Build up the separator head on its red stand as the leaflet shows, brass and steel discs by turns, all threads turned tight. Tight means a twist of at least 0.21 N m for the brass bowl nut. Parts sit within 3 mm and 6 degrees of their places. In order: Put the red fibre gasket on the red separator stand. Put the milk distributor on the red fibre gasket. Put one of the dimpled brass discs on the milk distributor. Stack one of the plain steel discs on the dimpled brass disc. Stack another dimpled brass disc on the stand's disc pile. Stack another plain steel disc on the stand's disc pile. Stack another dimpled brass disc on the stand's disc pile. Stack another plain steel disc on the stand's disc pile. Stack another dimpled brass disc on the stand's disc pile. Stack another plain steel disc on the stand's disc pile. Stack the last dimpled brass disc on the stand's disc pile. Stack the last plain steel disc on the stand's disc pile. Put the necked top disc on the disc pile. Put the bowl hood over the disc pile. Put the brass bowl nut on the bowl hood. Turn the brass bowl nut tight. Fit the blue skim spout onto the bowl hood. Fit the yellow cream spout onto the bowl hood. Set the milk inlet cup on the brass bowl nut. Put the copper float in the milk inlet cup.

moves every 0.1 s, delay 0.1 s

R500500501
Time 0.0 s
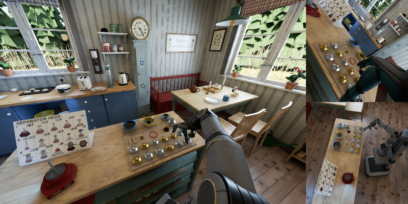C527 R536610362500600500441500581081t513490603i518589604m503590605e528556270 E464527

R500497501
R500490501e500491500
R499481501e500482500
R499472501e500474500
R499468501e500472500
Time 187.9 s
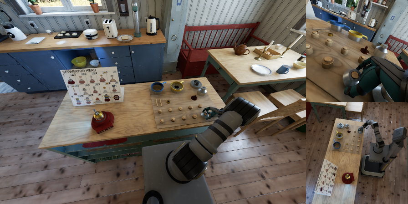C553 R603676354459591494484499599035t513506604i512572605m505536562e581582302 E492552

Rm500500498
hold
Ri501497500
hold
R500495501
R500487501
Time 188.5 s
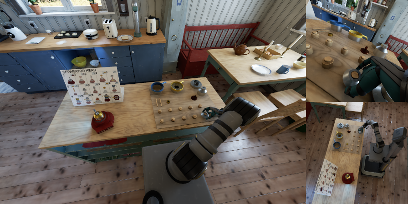C553 R604676354459591494484499599035t513507604i513571605m505536560e581582302 E492552

R496481501500499500500
R491479501
R479481503501497501500
R464481506501495501500
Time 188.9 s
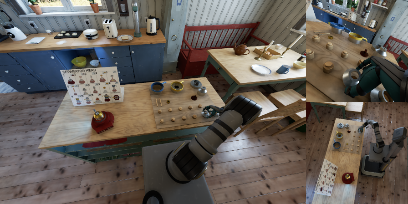C553 R602671355459591494483499599035t513507604i513571605m505536560e579579301 E492552

R449481509501493501500e474474501
R438481510501492501500
R433482509501492501500
R430483508501492501500
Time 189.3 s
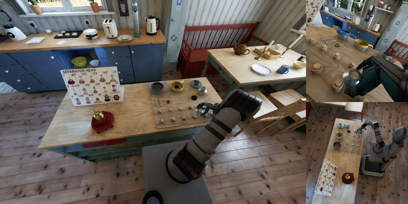C552 R587661357459591493476497597035t513507604i513571605m505536560e573567300 E492552

R429483507501492501500
R429484507501491501500
R429484506501491501500
R429485505501491501500
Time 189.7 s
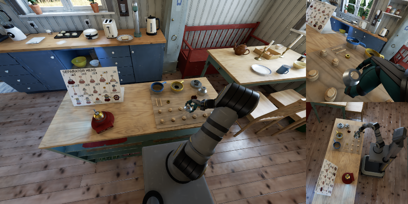C552 R567656358459591490469496595035t513507604i513571605m505536560e564558298 E492552

R429485504501491501500
R429486503501491502500
R429486502501491502500
R428486502501492502500
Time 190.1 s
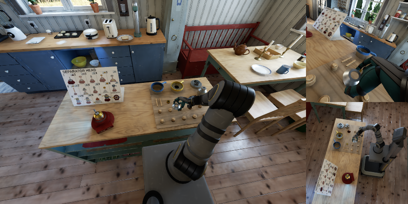C552 R542651360459590487459494591035t513507604i513571605m505536560e555553296 E492552

R428486501501492501500
R428487500501492501500
R429487498501491501500
R429487497501491501500
